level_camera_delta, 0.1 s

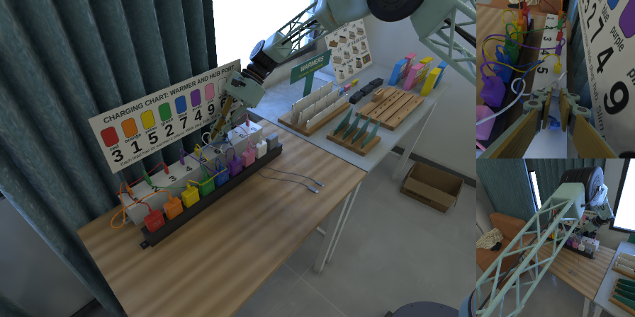R -96 620 824, -55 71 -45, -66 -4 75, 16. Camera 744, -1 66 75, 100 2 0

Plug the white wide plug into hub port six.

R500513499501500499484
